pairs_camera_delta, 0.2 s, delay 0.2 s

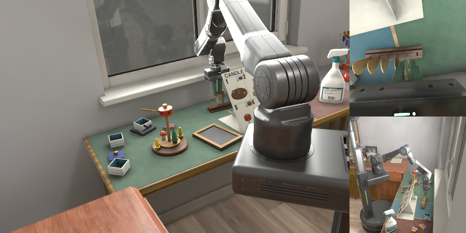R 204 -116 1484, 8 88 46, -93 23 -28, 16. Base. Camera 645, -9 -90 -43

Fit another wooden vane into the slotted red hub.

position x=+1 y=+11 z=+5 rotation rx=-0.1 ry=-0.4 rz=-0.2 | base forward=+0 left=+0 turn_left=+0.0
